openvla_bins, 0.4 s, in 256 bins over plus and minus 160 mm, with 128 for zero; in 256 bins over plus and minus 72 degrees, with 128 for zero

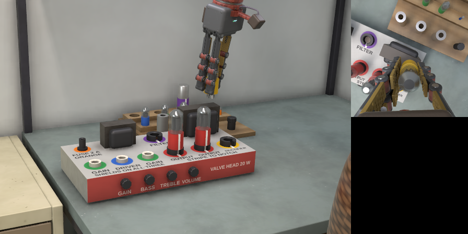R 82 -80 1290, -17 90 40, 60 -23 77, 31. Base. Camera 505, 3 -95 -32

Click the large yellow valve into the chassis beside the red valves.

152 170 92 129 111 122 43 128 128 128
